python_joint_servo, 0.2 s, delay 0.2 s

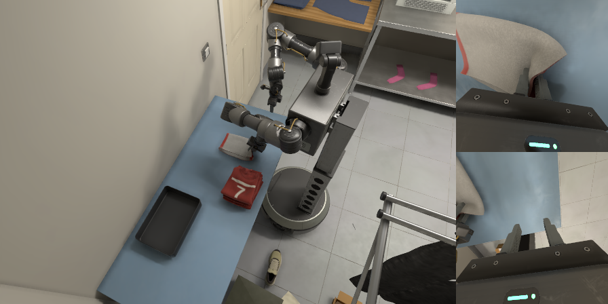R joints 101 9 -110 138 -70 -6 27, 327 -109 184, 0 0 -100, 14 -99 0, 46. L joints 79 -6 -140 128 -79 -51 -27, 339 145 21, 38 5 -92, -91 -13 -39, 14. Torso joints 827. Base. Camera -134 973 1573, 33 -41 -85, -84 -54 -6
right.servo_j([1.761, 0.163, -1.925, 2.409, -1.216, -0.102, 0.480])
right.gripper.move(0.046)
left.servo_j([1.378, -0.111, -2.449, 2.230, -1.383, -0.893, -0.471])
left.gripper.move(0.014)
torso.move(0.827)
base.move(0.000, 0.000, 0.000)

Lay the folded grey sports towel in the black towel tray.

right.servo_j([1.762, 0.163, -1.924, 2.406, -1.215, -0.100, 0.477])
left.servo_j([1.392, -0.107, -2.449, 2.236, -1.368, -0.886, -0.483])
left.gripper.move(0.007)
